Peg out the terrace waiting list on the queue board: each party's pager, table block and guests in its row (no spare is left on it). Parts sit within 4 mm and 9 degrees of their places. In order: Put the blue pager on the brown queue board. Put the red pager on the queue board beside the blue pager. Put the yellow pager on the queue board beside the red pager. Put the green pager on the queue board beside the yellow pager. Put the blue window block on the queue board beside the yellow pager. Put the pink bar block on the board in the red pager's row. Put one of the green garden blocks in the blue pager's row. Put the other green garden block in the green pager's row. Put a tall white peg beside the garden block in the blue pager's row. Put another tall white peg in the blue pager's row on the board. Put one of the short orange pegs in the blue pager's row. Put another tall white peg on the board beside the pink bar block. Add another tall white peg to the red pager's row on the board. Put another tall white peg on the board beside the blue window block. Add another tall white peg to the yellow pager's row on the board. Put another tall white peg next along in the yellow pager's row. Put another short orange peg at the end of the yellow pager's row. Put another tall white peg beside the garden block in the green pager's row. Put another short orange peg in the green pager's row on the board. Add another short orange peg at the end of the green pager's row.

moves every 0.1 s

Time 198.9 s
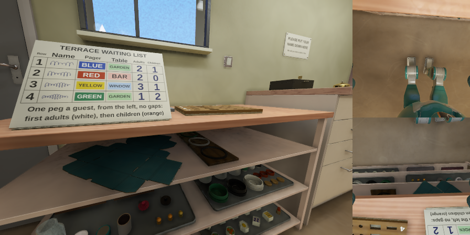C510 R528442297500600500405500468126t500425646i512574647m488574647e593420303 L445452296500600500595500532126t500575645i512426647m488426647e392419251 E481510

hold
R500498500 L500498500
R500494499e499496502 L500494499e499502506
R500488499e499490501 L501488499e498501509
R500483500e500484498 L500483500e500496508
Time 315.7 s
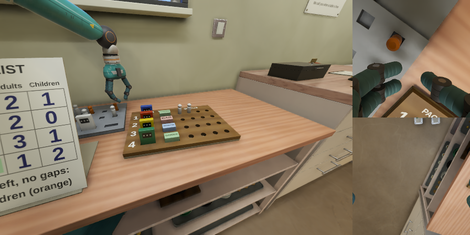C531 R571442231500600500430500572126t500425646i512574647m488574647e594419170 L433548382500600500566500575021t500520645i512481646m488481647e400459325 E546530

L467505503501503500500
L481504502
L492502501
hold
hold
hold
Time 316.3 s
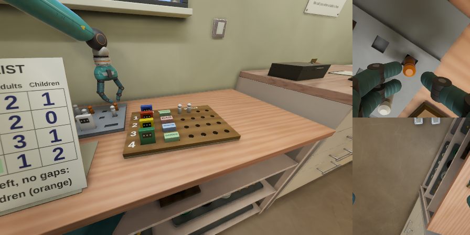C531 R571442231500600500430500572126t500425646i512574647m488574647e593419170 L425549383500600500567500574021t500520645i512481646m488481647e397457323 E546530

L501506500e503501504
L501513500
L501518500
L500517501500500500500
L499515499
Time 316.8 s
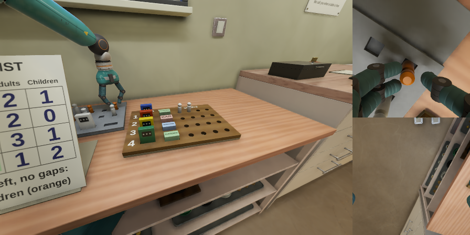C531 R571440231500600500430500572126t500425646i512574647m488574647e594418170 L426555383500600500567500574021t500520645i512481646m488481647e399459325 E546531

L500509499
L500504500
hold
hold
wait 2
Lt500496500i500504500m500504500
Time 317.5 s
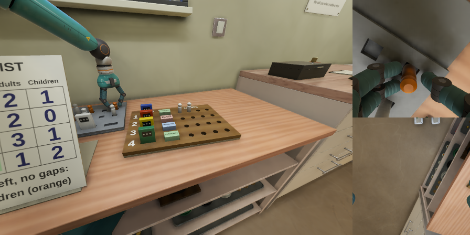C531 R571441231500600500430500572126t500425646i512574647m488574647e594418170 L426557383500600500567500574021t500520645i512482646m488481647e399461326 E546530

Lt500495500m500505500
Lt500495500i500504500m500505500
Lt500495500i500504500m500505500
Lt500496500i500504500m500504500
Lt500498499i500501499m500502499
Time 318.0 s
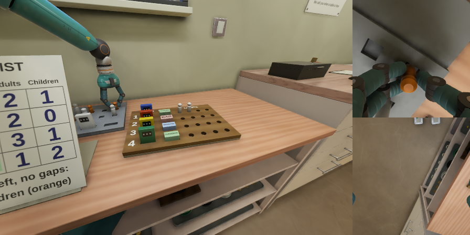C531 R571441231500600500430500572126t500425646i512574647m488574647e594418170 L426557383500600500567500574010t500514646i512486647m488487647e399461326 E546530

Lt500495497i500503498m500504498
Lt500491496i500506498m500507497
L500499500t500490496i500507498
L500491500m500507497
L502481501t500491496i500508497m500508497
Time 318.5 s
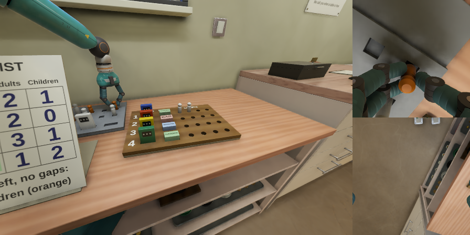C531 R571441231500600500430500572126t500425646i512574647m488574647e594418170 L426555383500600500567500574007t500512645i512487646m488488646e399460325 E546531

L510469500500499500500
L519462499500498500500
L531463499500496500500t500490496
L541470498499495500500
L547479497499495500500m500509497
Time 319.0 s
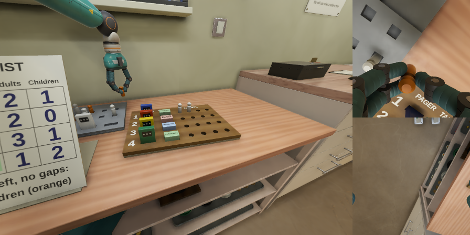C531 R571441231500600500430500572126t500425646i512574647m488574647e594418170 L441537382500600500563500578007t500512645i512487646m488488646e400454325 E546530

L549485497500495500500
L552489497500494500500
L553492497500494500500e526512515
L552495497500494500500
L552496497500493499500
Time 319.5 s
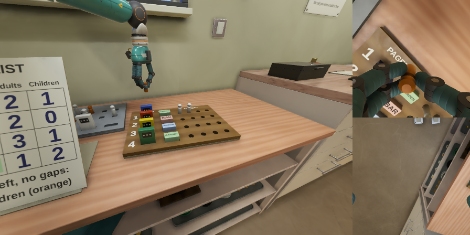C531 R571441231500600500430500572126t500425646i512574647m488574647e593419169 L469533381500600500553500585007t500512645i512487646m488488646e412461332 E546530

L552501496499493500500
L552500497500494500500
L553502496500494500500
L552504496500493500500
L551506497500494500500
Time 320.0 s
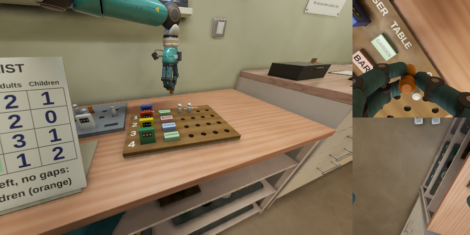C531 R571442231500600500430500572126t500425646i512574647m488574647e593419169 L497534379500600499542501591007t500512645i512487646m488488646e433469338 E546530

L551509497501494500500
L550514496501494500500
L547519497500495499500
L540527497500496499500
L532533498501496500500
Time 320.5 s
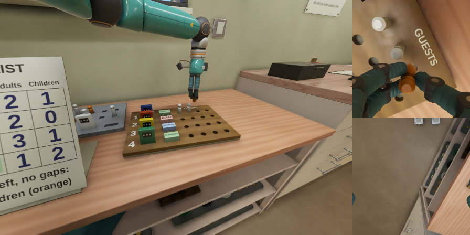C531 R571442231500600500430500572126t500425646i512574647m488574647e593419169 L522545377500600499533500594007t500512645i512487646m488488646e459477337 E546530

L519530499
L508522499500499500500
L501512500500499500500
hold
hold
hold
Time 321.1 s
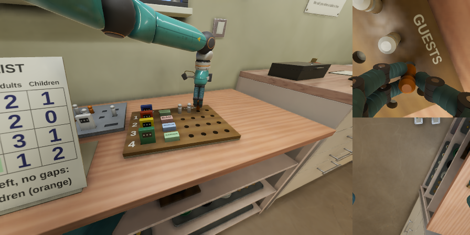C531 R571441231500600500430500572126t500425646i512574647m488574647e593419169 L525553377500600500531500595007t500512645i512487646m488488646e466482334 E546530

L500502500
L501503500
L501505500499500500500
L500505500
L500505500
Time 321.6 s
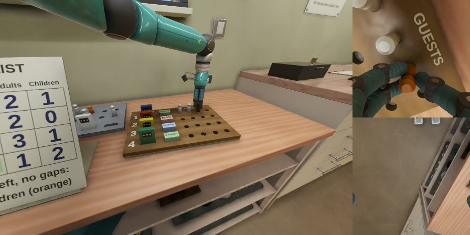C531 R571442231500600500430500572126t500425646i512574647m488574647e593419169 L526555377500600499531501595007t500512645i512487646m488488646e467483334 E546530

L500505500
L500505500
L499505500
L500505500
L500506500
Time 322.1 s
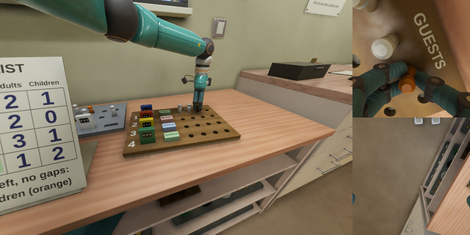C531 R571442231500600500430500572126t500425646i512574647m488574647e593419169 L526557377500600499531501595007t500512645i512487646m488488646e468484333 E546530

L500504500
L500502500
hold
hold
Lt500496498i500504498m500505498
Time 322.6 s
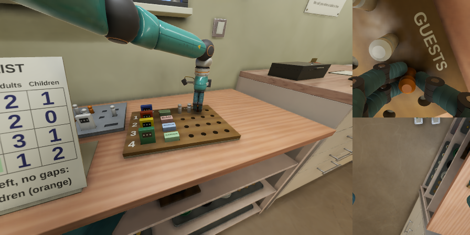C531 R571442231500600500430500572126t500425646i512574647m488574647e593419169 L526558377500600499531501595007t500512645i512487646m488488646e468485333 E546530

Lt500499500i500501500m500501500
Lt500501500i500498500m500498500
Lt500502500i500497500m500497500
Lt500503500i500496500m500496500
Lt500504500i500496500m500496500
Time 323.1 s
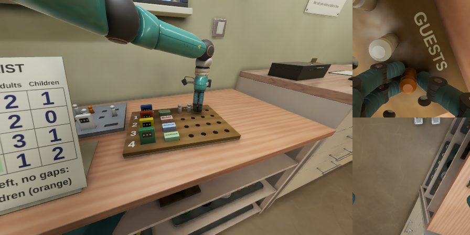C531 R571442231500600500430500572126t500425646i512574647m488574647e593419169 L526559377500600499531501595014t500515645i512484646m488485646e468485333 E546530

Li500498500
Lm500498500
Lt500502500
Li500499500m500499500
L500494500
L500484500t500501500m500499500
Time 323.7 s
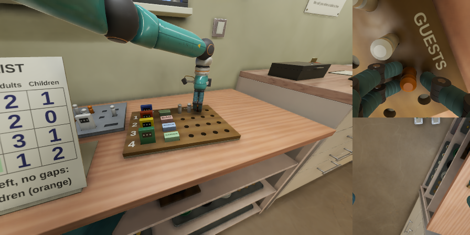C531 R571442231500600500430500572126t500425646i512574647m488574647e593419169 L526557377500600499531501595020t500519645i512482646m488482646e468484333 E546530

L498471500
L495460500
L482463500500499500500
L462481499
L447497498
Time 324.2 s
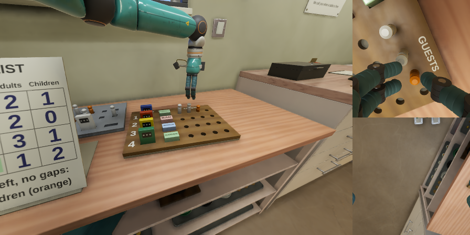C531 R571442231500600500430500572126t500425646i512574647m488574647e593419169 L514542377500600500530500595021t500519645i512482646m488481647e455476338 E546530

L444501498499499500500
L445500498
L445500497500499500500
L444501498500499500500
L444501498500499500500
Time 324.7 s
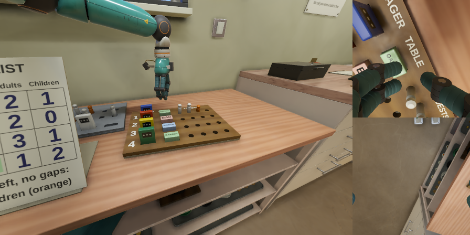C531 R571442231500600500430500572126t500425646i512574647m488574647e593419169 L483542375500600500528500596021t500519645i512482646m488481647e425470337 E546530

L445500498500499500500
L444500498499498500500
L444501498
L444501498500499500500
L444500498500499500500
